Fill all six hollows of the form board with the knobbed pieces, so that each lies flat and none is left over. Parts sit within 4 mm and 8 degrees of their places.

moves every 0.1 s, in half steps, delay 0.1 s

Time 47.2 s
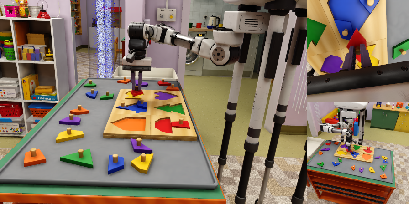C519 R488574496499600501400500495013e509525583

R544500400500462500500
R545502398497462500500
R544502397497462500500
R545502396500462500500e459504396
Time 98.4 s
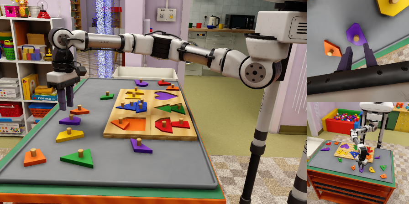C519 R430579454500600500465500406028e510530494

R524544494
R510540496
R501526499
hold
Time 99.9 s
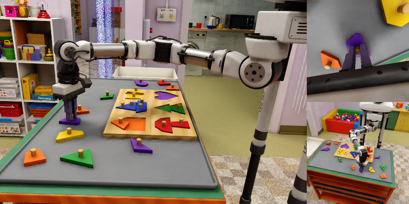C519 R433586453500600500462500408013e512533497

R530450530500554500500
R544464544500566500500
R552478553500574500500
R552484553500576500500
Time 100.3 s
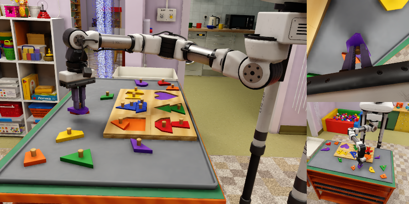C519 R441577461499600501425500434013e520529506

R550492552500574500500
R550494552499574499500
R549496550499574499500
R549496550500576500500e552498542
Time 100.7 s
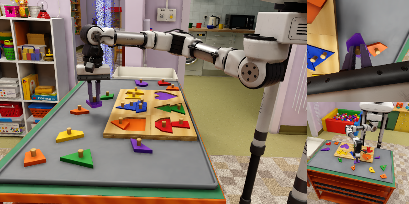C519 R452576472499600500402499481013e531528516

R548496549500576500500e552500539
R546496547500574500500e551498535
R546498547499574499500
R546498547499574499500
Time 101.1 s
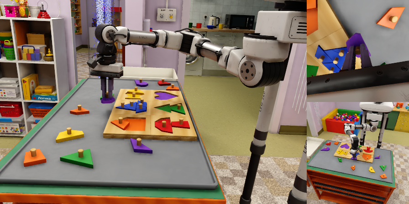C519 R462575482499600501406499535013e542527524

R546498547500574500500
R545498546501574499500
R543500547501574499500
R543500547499576499500
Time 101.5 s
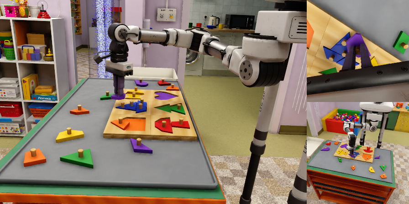C519 R472575492500600501438499578013e554526529

R545500546500576500500
R545500546500574500500
R545500546500574500500
R546500547500574500500e559498514
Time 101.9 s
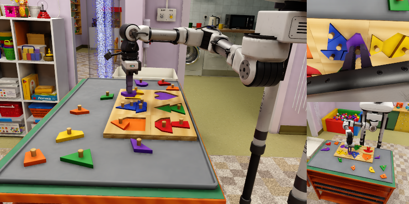C519 R481575501500600501487499599013e566524532

R548500549500574500500
R548500549500574500500
R548500549500574500500
R548502549500574500500
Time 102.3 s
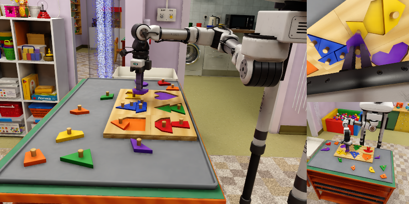C519 R492575511499600501540499592013e579523534

R549502550499574499500
R550504552499574499500
R552504553501574499500
R553506555501574499500
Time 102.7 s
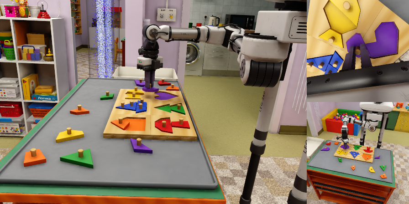C519 R502576522500600501582499558013e592521534

R553510555500574500500e560500494
R552516553500570500500e557506494
R537522537500550500500
R519526521500528500500
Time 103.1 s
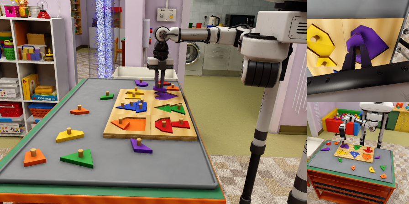C519 R513579532500600501599500514013e603521533

R507520507
hold
hold
hold
hold
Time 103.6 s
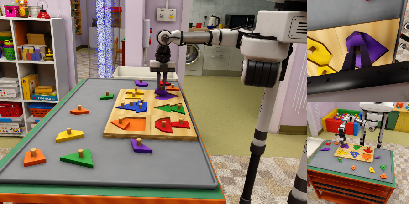C519 R513582533500600501600500510013e604522533

R499502501
R499506501
R499508499500502500500
R499510499
R500510500
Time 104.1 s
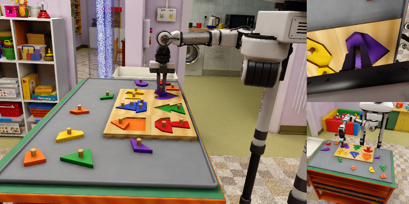C519 R513583533500600501600500509013e603523533

R499510501
R496508501
R496506501
hold
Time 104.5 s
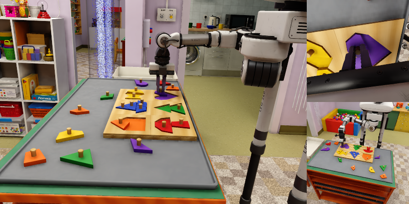C519 R513585534500600501600500509013e603524533

hold
R499500501500500500515
hold
hold
hold
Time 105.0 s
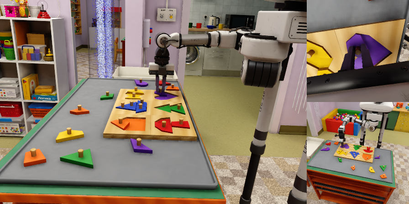C519 R512585534500600501600500509028e603524533

hold
hold
R500488503500494500500
R497464508500484500500
R488454528500466500500
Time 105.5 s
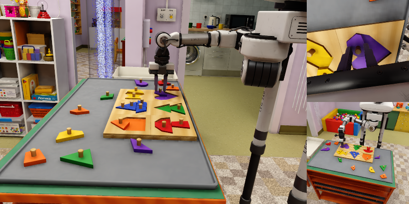C519 R512582535500600501599500514028e603523533

R477462554500446500500
R466478575500434500500
R464490582500428500500
R464496579500426500500
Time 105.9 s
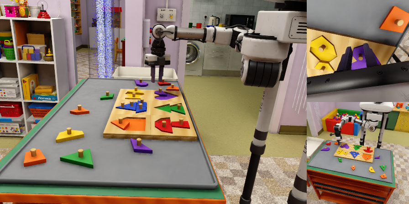C519 R506576548500600500584500555028e595523534

R464500579501426501500
R463502581501426501500
R464504582503426500500
R464506582503428500500
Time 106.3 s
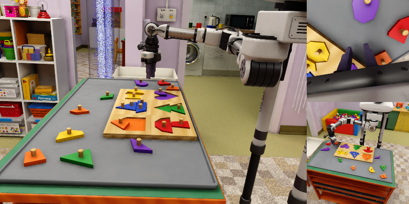C519 R499576565500600500544500590028e584525535

R464510582501432501500
R469512572500444500500
R477512554503462500500
R485508531503480500500
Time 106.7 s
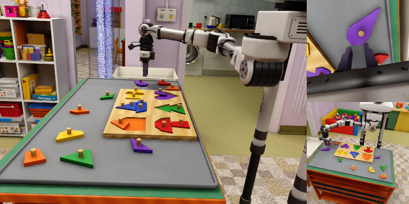C519 R493578579500600499505501600028e571528534

hold
hold
hold
R484518504
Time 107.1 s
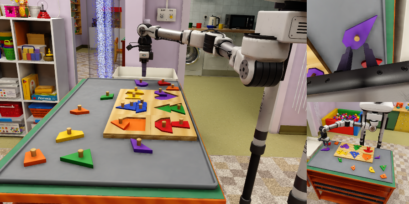C519 R492578580500600500502500600028e569528534

R470536503
R473544500
R489540500
R499524501
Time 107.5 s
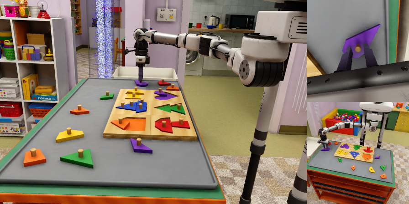C519 R488586581500600500503500600028e564532533

hold
hold
R501500499500498500472
hold
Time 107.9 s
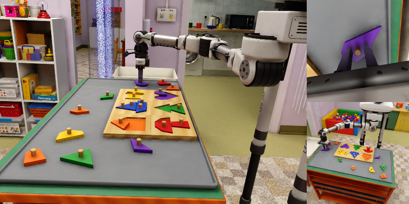C519 R488587581500600500502500600028e564532533

R500500500500500500500
hold
hold
hold
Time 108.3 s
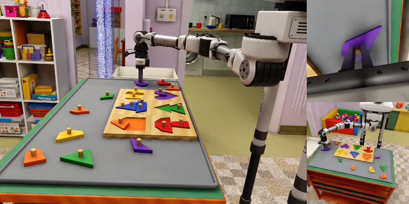C519 R488587581500600500502500600013e564532533

hold
hold
R503474497500510500500
R507452490500522500500
R518444467500538500500
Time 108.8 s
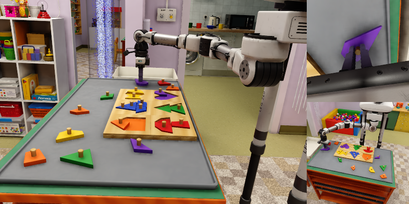C519 R488582580500600500509500600013e566530533

R528452442500552500500
R538466424500562500500
R543478414499566501500
R545490413497568500500e572494504
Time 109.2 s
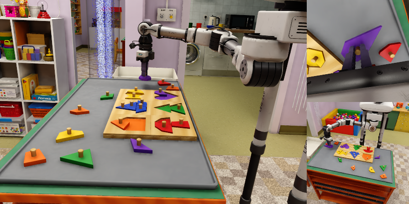C519 R495575566500600501549499587013e580525535

R543494414497568500500
R542498415499568499500
R542498415499570499500
R542500415497570500500
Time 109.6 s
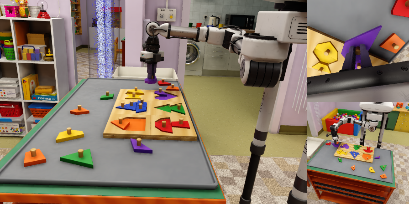C519 R504574548500600501585499553013e593522534

R543500414499568501500
R543502411500568500500
R543506411499568499500
R540514417497562500500
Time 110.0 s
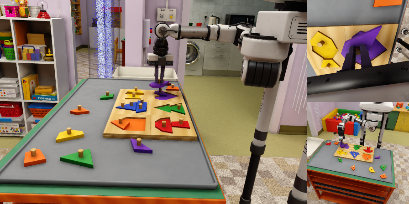C519 R513575530500600502600500507013e603518532

R536520426497552500500
R523526451499534501500
R509528478500516500500e504512502
hold
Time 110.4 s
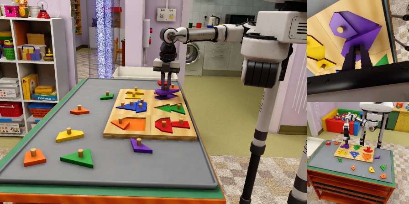C519 R518580520500600501598501481013e607518531

R500506500
R501500501500500500500
hold
hold
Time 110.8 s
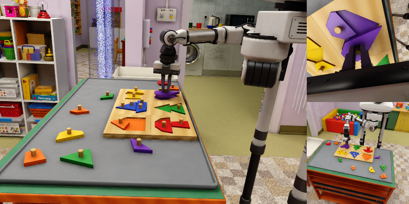C519 R518581520500600501598500480013e607519531

R500502500
hold
R497504500
R497506500
R500510500
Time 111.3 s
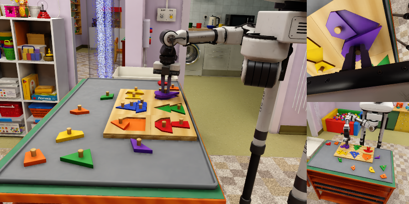C519 R517582520500600501598500481013e607519531

R501512501
R501510501
R499510501
R500510500
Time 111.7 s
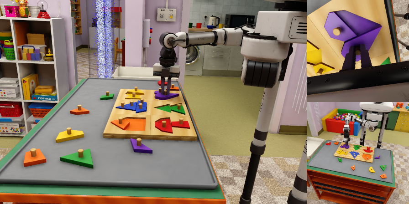C519 R518584520500600501598500481013e607520532

R499510499500502500500
hold
hold
R500502500500500500515
hold
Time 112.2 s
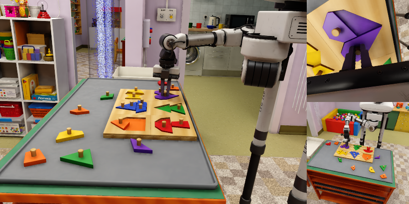C519 R517585520500600501598500480013e607521532

hold
hold
hold
hold
R500496500500498500500
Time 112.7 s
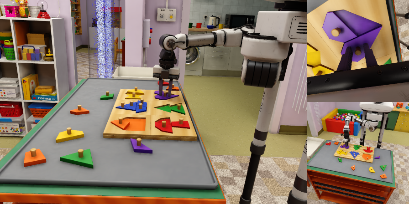C519 R517585520500600501598500480028e607521532

R500476506500492500500
R501458518500482500500
R502458547500464500500
R505470577500448500500
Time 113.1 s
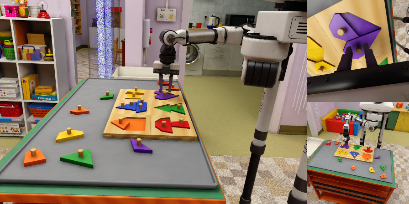C519 R518579524500600501600500494028e608519531

R506482595500438500500
R506490601500432500500
R506496601500430500500
R504500599500430500500
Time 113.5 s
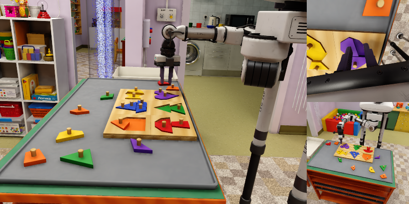C519 R519576544500600500592500540028e609522532

R504502599501428499500
R504502599503428500500
R504504599501430501500
R506504601501432501500
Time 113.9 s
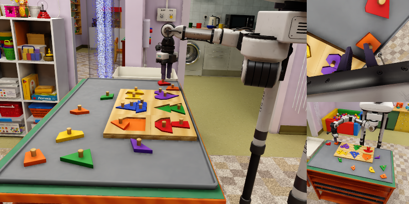C519 R521576565500600500561500579028e605525533

R505508596501436499500
R504510586501446499500
R502510564501462501500
R501508543501478501500
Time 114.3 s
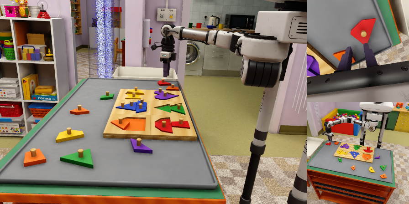C519 R522578583500600500527500596028e598528534

R499504520
hold
hold
R500500500
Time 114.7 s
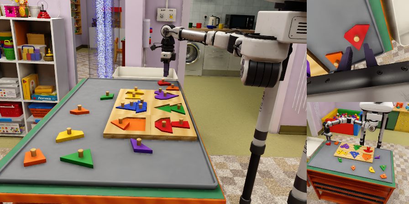C519 R522578585500600500523500597028e597528535

R499502501
R484516504
R473532506
R477542505
R490540504
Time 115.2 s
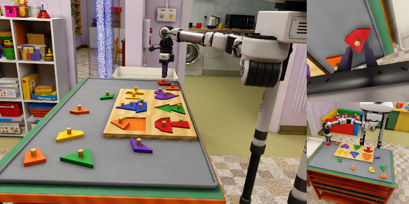C519 R518583586500600500523500597028e593531535

R499522501
R500508500
hold
R500500500500500500472
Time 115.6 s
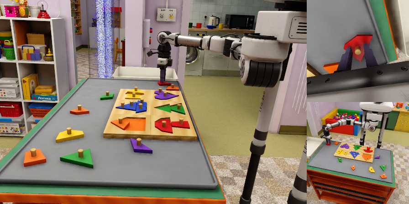C519 R518587586500600500523500597028e593532535

hold
hold
hold
hold
hold
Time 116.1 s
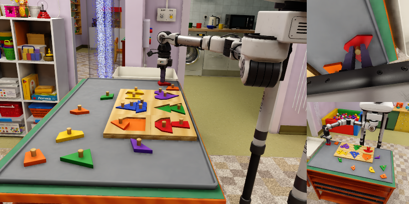C519 R518587586500600500523500597013e592532535

hold
hold
R500474492500502500500
R501452480500506500500
R501446448500510500500
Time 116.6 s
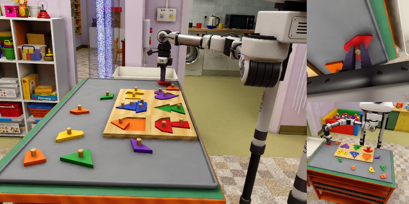C519 R518582584500600500525500597013e594530535

R498458415500514500500e538482494
R497472394500516500500e541492495
R499482387500518500500e540490493
R499490384497518500500
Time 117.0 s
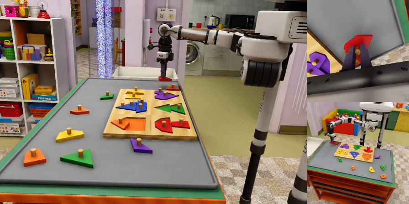C519 R517575565500600502536499593013e602526534

R498492385497518500500
R498494385497520500500
R496496384500520500500
R498498382500520500500
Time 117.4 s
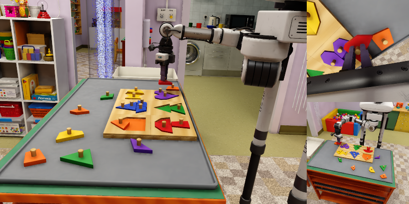C519 R516574541500600502548499587013e606524532

R498498382497520500500
R498498385497520500500
R496500384497520500500
R496500384500520500500
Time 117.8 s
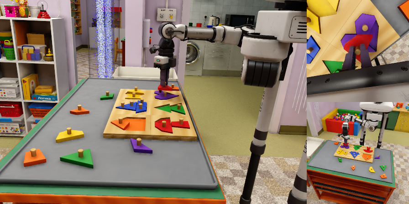C519 R516574517500600501561499580013e604520532

R498500385500520500500e465486503
R498500385500520500500
R498502385497520500500
R498502385497520500500
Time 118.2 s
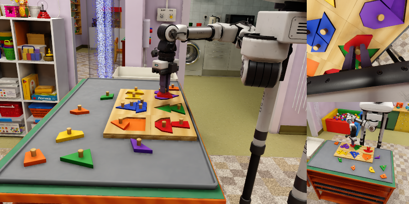C519 R515574493500600502571499570013e595516533

R498502385497520500500
R498504385500518500500
R497506388500518500500
R499512392499516501500
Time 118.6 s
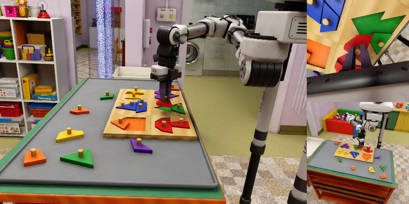C519 R514575472499600502579499561013e583511532

R498516404497514500500e408482476
R498524433499510499500e428496484
R499526466
R499518487499502501500
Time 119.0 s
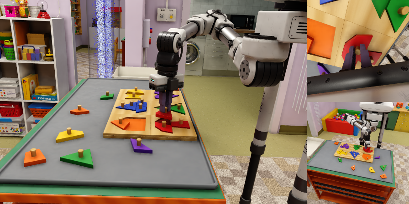C519 R513580454500600501584499554013e563507527

hold
hold
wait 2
R500502500
hold
